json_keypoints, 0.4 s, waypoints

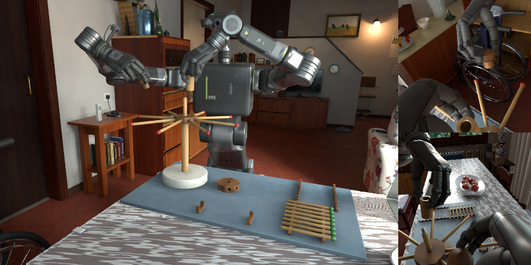R 490 -202 409, -51 39 -76, 53 84 8, 30, tips 16 25 125, 24 70 125, 6 69 125, -10 43 56, -22 42 51. L 443 -36 415, -29 -28 -91, -76 65 4, 20, tips 15 -29 124, 24 -64 125, 6 -64 125, -10 -42 56, -22 -42 51. Base. Camera 1423 279 476, -93 -27 -24, -28 96 1
{"right": {"points": [551.1, -249.1, 500.3, 476.6, -222.6, 406.7, 502.8, -180.8, 410.8], "thumb": [15.7, 24.9, 124.9], "index": [24.0, 69.6, 125.0], "middle": [6.2, 69.2, 125.3], "ring": [-9.7, 43.5, 55.5], "little": [-21.9, 41.5, 50.9]}, "left": {"points": [477.9, -1.7, 524.4, 427.3, -22.7, 415.7, 458.0, -48.9, 414.0], "thumb": [15.1, -28.5, 124.3], "index": [24.0, -63.7, 125.3], "middle": [5.9, -64.2, 125.2], "ring": [-9.7, -42.3, 56.2], "little": [-21.8, -41.6, 50.6]}, "base": [0.0, 0.0, 0.000]}

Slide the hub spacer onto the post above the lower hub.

{"right": {"points": [550.3, -248.7, 501.1, 479.8, -215.5, 408.1, 498.5, -186.2, 411.0], "thumb": [16.1, 36.9, 122.5], "index": [22.5, 65.4, 123.7], "middle": [6.0, 62.5, 122.4], "ring": [-9.8, 42.8, 55.8], "little": [-21.2, 40.6, 51.6]}, "left": {"points": [462.4, -28.9, 527.7, 416.7, -54.0, 418.9, 434.8, -73.2, 418.9], "thumb": [16.0, -40.1, 120.8], "index": [23.1, -57.9, 123.6], "middle": [5.9, -58.9, 123.4], "ring": [-9.8, -41.7, 56.7], "little": [-21.2, -40.8, 51.0]}, "base": [-0.1, 0.0, 0.000]}
